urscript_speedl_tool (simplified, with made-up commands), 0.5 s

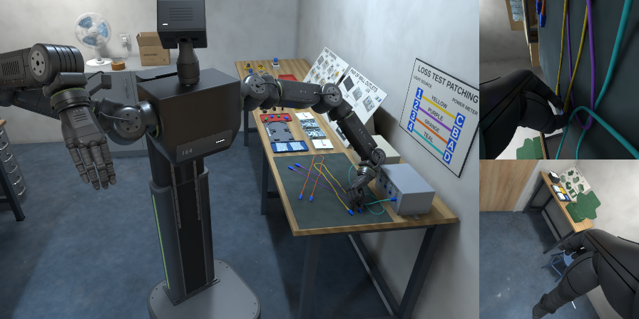R -262 354 557, 0 100 0, 57 0 -82, 81, tips 13 -10 103, 18 89 104, 3 90 105, -11 90 102, -24 88 86. L 426 825 1019, 13 69 -71, 98 0 19, 0, tips 12 -30 104, 13 -49 106, 5 -36 61, -8 -34 54, -18 -33 49. Base. Camera 836, -1 52 86, 100 1 0

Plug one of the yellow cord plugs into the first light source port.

right: speedl(in_tool([0.001, 0.001, 0.000, 0.00, 0.00, 0.00]), a=5)
right: rq_move(0)
right: set_thumb([0.000, 0.000, 0.000])
right: set_index([0.000, 0.000, 0.000])
right: set_middle([0.000, 0.000, 0.000])
right: set_ring([0.000, 0.000, 0.000])
right: set_little([0.000, 0.000, 0.000])
left: speedl(in_tool([-0.020, 0.003, -0.033, -0.03, 0.00, -0.03]), a=5)
left: rq_move(255)
left: set_thumb([0.001, 0.001, 0.001])
left: set_index([0.001, 0.000, 0.000])
left: set_middle([0.000, 0.000, -0.006])
left: set_ring([0.000, 0.000, -0.005])
left: set_little([0.001, 0.000, -0.007])
set_base([0.000, 0.000, 0.000])
